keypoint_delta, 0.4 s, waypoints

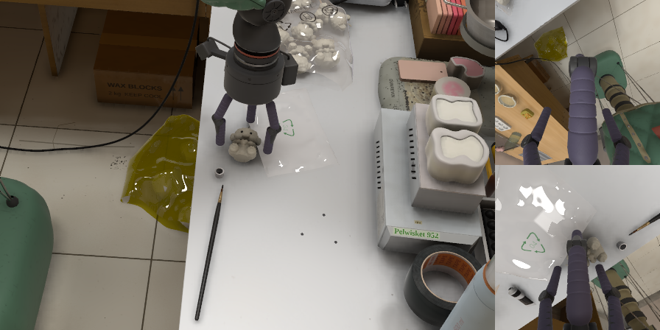R 56 820 717, -2 99 -12, -17 -12 -98, 71. L -159 629 927, 0 100 0, -3 0 -100, 102. Camera 838, 6 78 62, 100 -7 0

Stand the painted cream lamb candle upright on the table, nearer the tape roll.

R499500500496496471506503530 L500500500500500500500500500
